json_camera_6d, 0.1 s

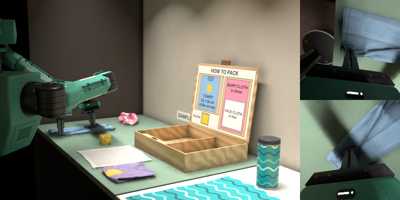R -314 133 2101, 21 95 -23, -97 24 7, 5. L -459 162 1965, 0 99 15, 87 -7 48, 3. Base. Camera 493, 0 -99 -15
{"right": {"position": [-0.314, 0.133, 2.101], "rotation": [-0.125, -0.207, -0.970, -0.969, 0.236, 0.074], "gripper": 0.005}, "left": {"position": [-0.459, 0.162, 1.965], "rotation": [-0.490, -0.129, 0.862, 0.872, -0.074, 0.484], "gripper": 0.003}, "base": [0.000, 0.000, 0.000]}

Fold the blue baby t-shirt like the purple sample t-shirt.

{"right": {"position": [-0.302, 0.134, 2.099], "rotation": [-0.157, -0.209, -0.965, -0.967, 0.231, 0.107], "gripper": 0.006}, "left": {"position": [-0.451, 0.162, 1.967], "rotation": [-0.459, -0.131, 0.879, 0.888, -0.068, 0.454], "gripper": 0.001}, "base": [-0.005, -0.008, 0.025]}
